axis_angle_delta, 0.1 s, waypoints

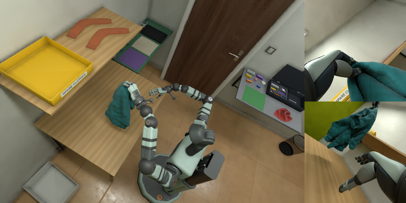R 516 -269 219, 38 51 -77, 48 60 64, 81, tips 13 -10 103, 18 89 104, 3 90 105, -11 90 102. L 597 37 612, 88 -23 -42, -40 11 -91, 0, tips 13 -30 105, 19 -42 105, 2 -41 106, -11 -38 102. Base. Camera 252 547 1429, 17 -53 -83, -80 -57 20

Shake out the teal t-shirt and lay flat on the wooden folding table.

right position: 0.1 0.1 0.0; rotation: -0.83 -0.14 -0.55 0.6
left position: 0.1 0.0 1.4; rotation: 0.22 0.82 -0.52 0.8; thumb: 0.5 -3.7 -2.1; index: -0.4 2.3 -1.3; middle: 0.3 1.2 -0.7; ring: 0.0 0.0 0.0
base: 0.0 0.0 0.0
